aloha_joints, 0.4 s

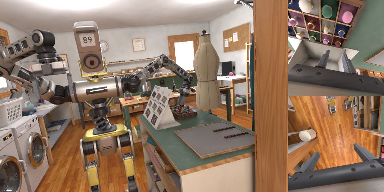R joints 138 35 -105 97 -50 100 -120, 378 -142 385, 0 0 -100, 0 100 0, 110. L joints 40 127 -127 66 -16 78 -12, -131 610 122, 2 -44 -90, 100 1 1, 41. Torso joints 474. Base. Camera 1098 59 447, -96 20 -17, 23 97 -12
[0.700, 2.222, -2.219, 1.147, -0.286, 1.361, -0.216, 0.37, 2.406, 0.616, -1.825, 1.695, -0.877, 1.741, -2.091, 1.00, 0.474, 0.000, 0.000, 0.000]

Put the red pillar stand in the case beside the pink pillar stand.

[0.714, 2.260, -2.200, 0.936, -0.283, 1.412, -0.271, 0.37, 2.405, 0.616, -1.825, 1.694, -0.876, 1.741, -2.092, 1.00, 0.474, 0.000, 0.000, 0.000]
